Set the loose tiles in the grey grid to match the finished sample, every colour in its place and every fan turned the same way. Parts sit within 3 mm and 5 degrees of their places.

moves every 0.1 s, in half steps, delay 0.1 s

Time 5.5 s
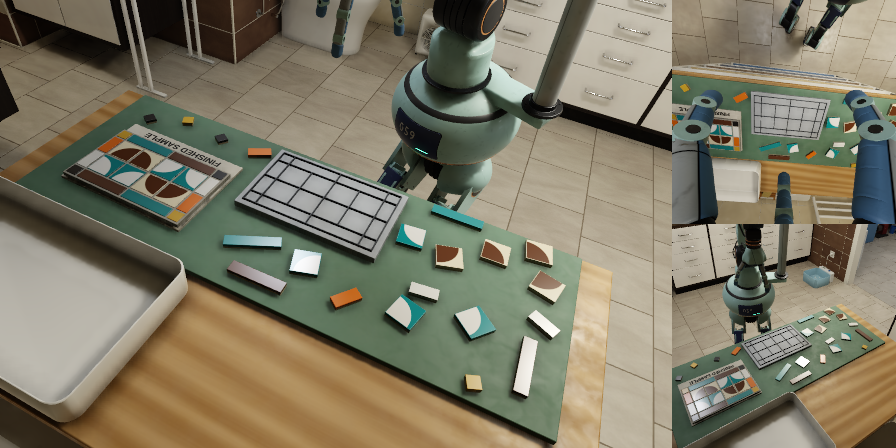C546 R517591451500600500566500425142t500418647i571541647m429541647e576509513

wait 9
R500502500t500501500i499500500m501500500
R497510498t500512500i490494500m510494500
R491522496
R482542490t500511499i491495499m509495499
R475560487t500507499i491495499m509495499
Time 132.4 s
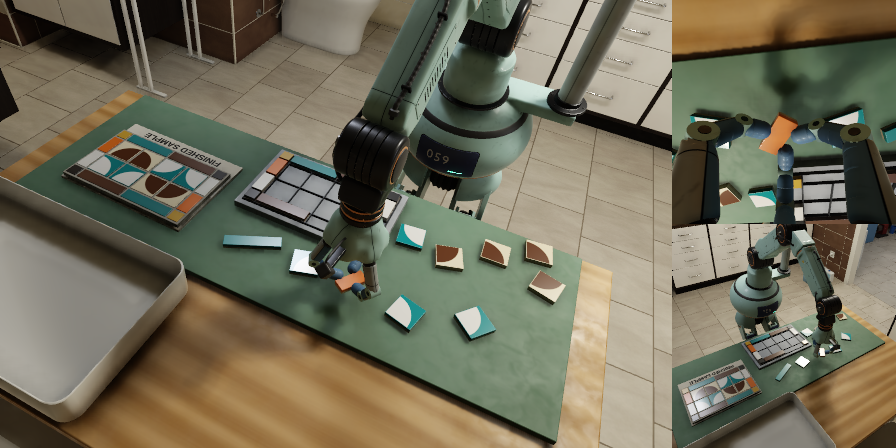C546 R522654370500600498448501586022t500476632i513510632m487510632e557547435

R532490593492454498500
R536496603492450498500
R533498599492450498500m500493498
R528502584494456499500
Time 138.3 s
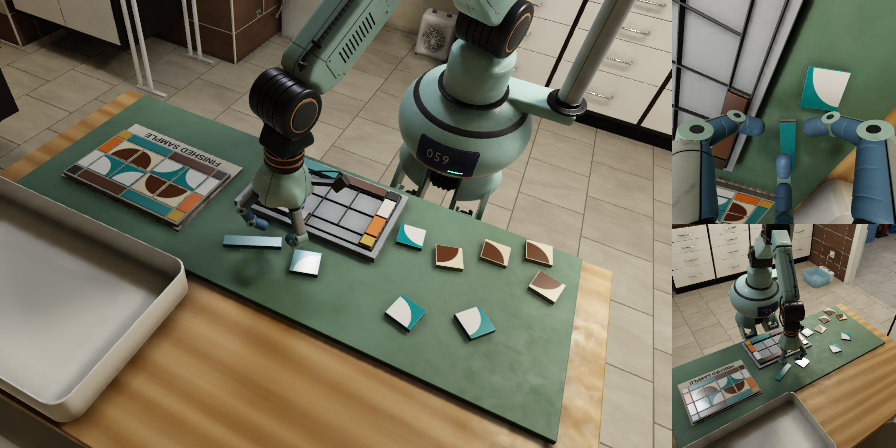C546 R491654392500600500458500409046t500469633i526515632m473515633e543546445

R455518488500444500500
R474526492500466500500
R489518497500484500500
hold
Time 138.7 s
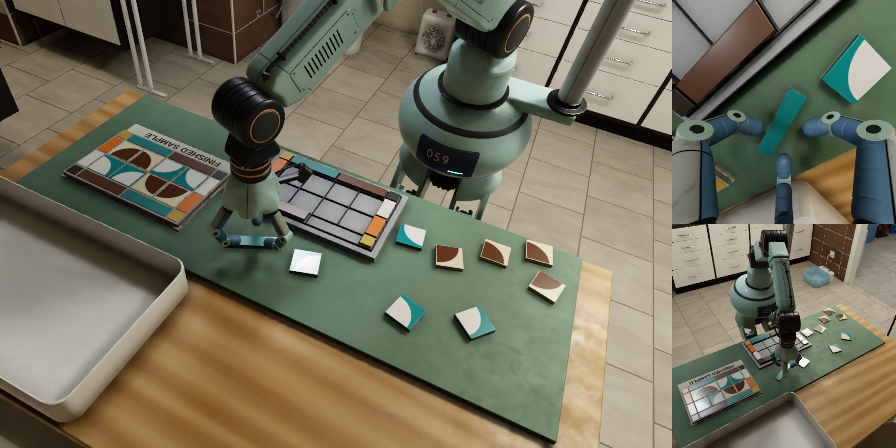C546 R481659389500600501500501400046t500469633i526515632m473515633e537556442

R500500500498500501500
hold
hold
R502514499
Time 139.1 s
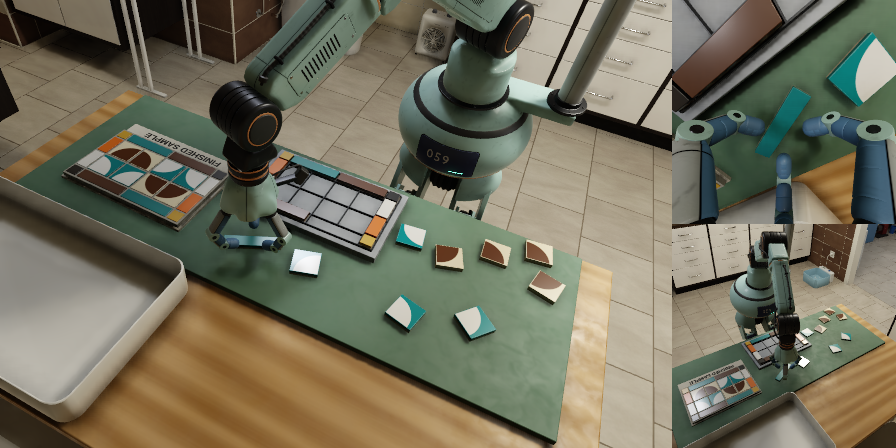C546 R481659389500600500501500400046t500469633i526515632m473515633e537556443

R502526499
R502524499
R500514500
R500508500
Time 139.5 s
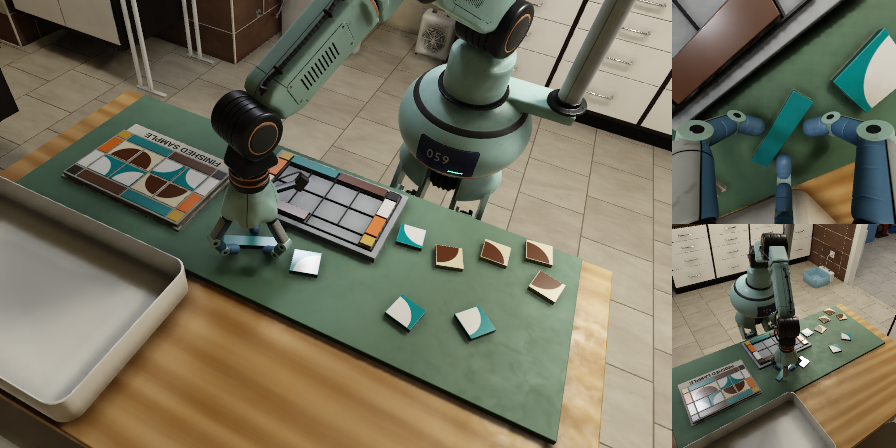C546 R481663389500600500501500400046t500469633i526515632m473515633e536558442

R500502500
hold
Ri498499499m502499499
Rt500503499i495497498m505497498
R500502500t500504499i493496497m507496497
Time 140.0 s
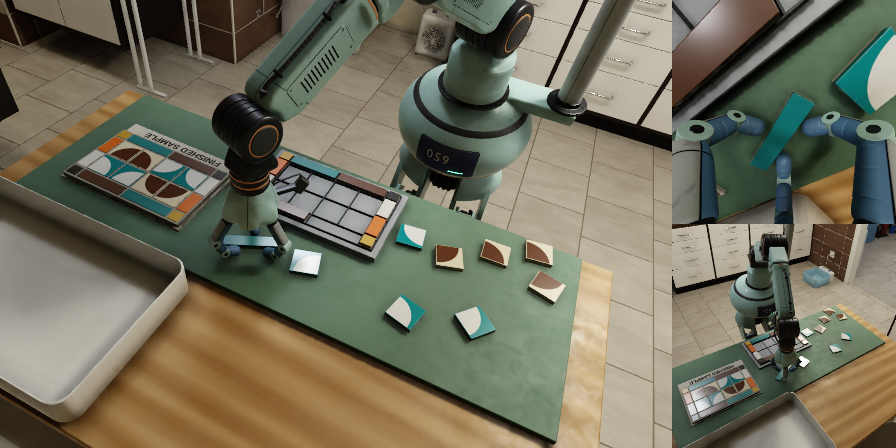C546 R481664389500600500501500400043t500469632i525514632m475514632e536558442

R500504500t500500501i502501501m498501501
Rt500498501m496502502
hold
Rt500497501
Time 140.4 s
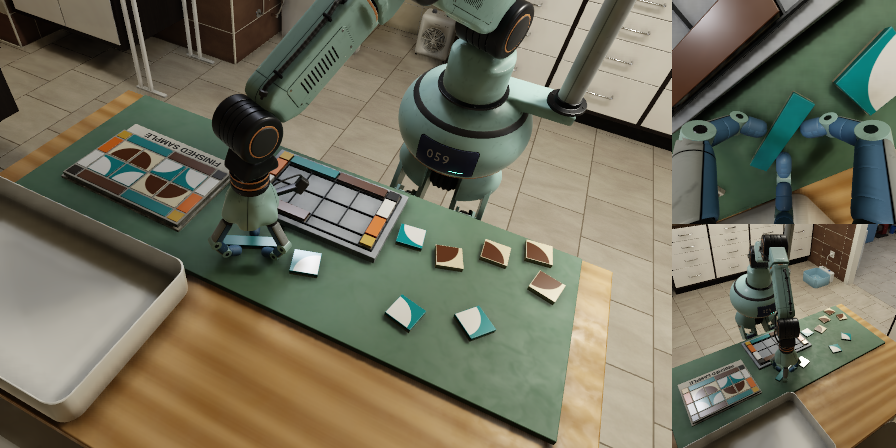C546 R481664389500600500501500400043t500470632i525515632m475514632e536558442

Rm498502501
R500502500t500505501i497498501m503498501
R500500500
R500498500m504498500
R500498500t500504500i496498500m505498500
Rt500503500i496498500m505498500
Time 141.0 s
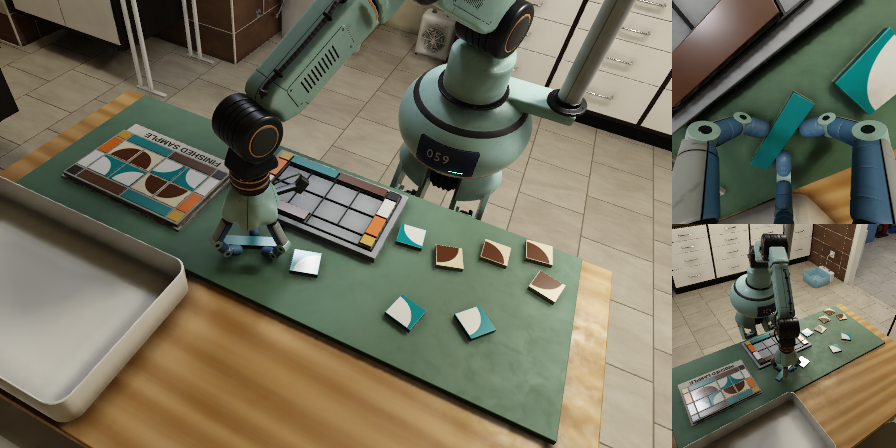C546 R481663389500600500501500400035t500475633i523513633m478513633e536558442

Rt500503499i496498500m504497500
Rt500498499i496497500m504497500
Ri501500500m505497500
Rm505497499
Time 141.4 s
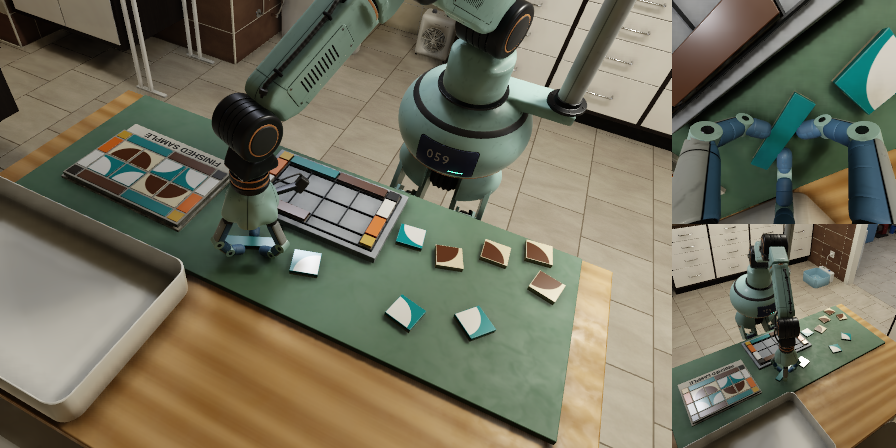C546 R481663389500600500501500400030t500475633i519511633m482511633e536558442

Rm505497500
Rt500503499i497498498m502498498
Rt500506498i493496497m504497497
Rt500508497i490494495m506495495
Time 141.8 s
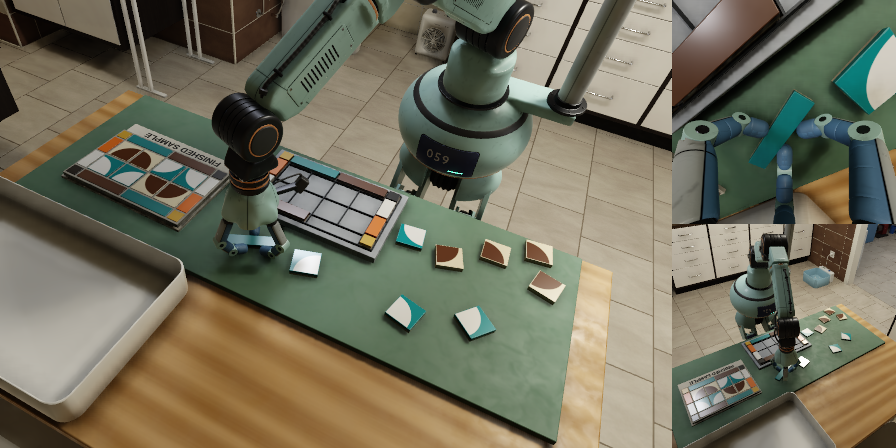C546 R481663389500600500501500400029t500474633i520512633m485509633e536558442

Rt500508497m507495495
Rt500508497m507493495
Rt500508496i496495498
Ri497495498m504493496
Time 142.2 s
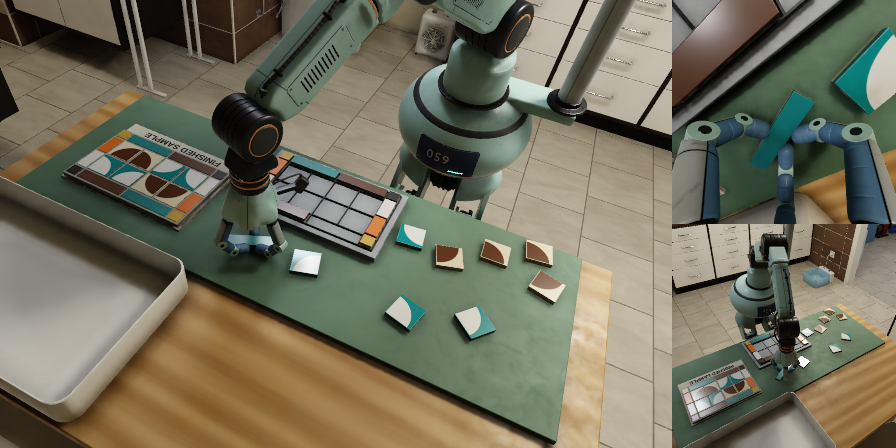C546 R481663389500600500501500400021t500476633i513510630m489510632e536558442

Ri498495498
hold
R500496500i498494498m502492496
R500490500
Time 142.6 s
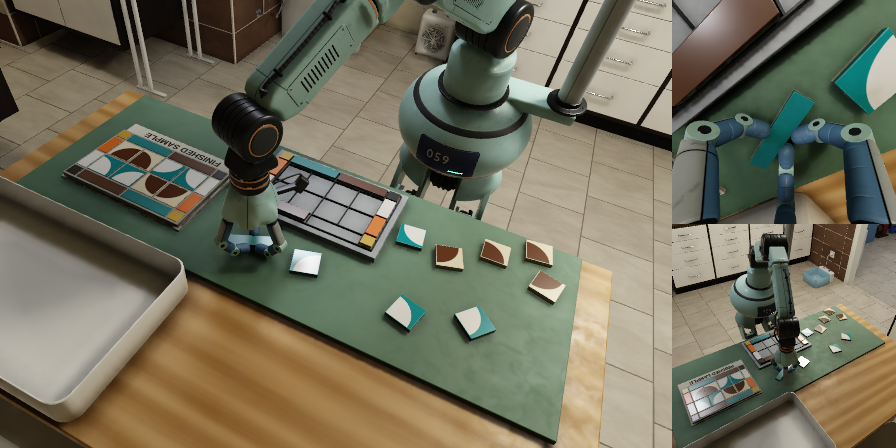C546 R481663389500600500501500400021t500476632i513510631m489510632e536558442

R500480500
R503474501i496496497m505494496
R511466503502504499500
R525462506502510499500
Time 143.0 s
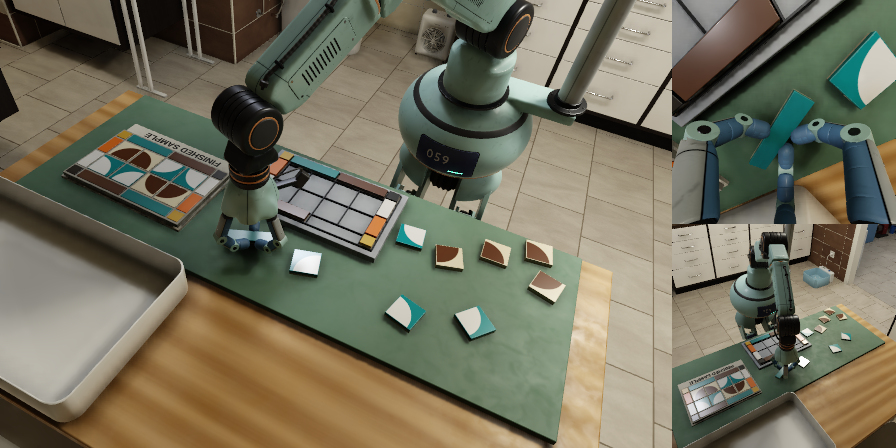C546 R481660389500600500501500400021t500476632i513509631m489509632e537556443

R548468513503520498500
R570476518504528495500
R588488521504532495500
R596496523506534494500
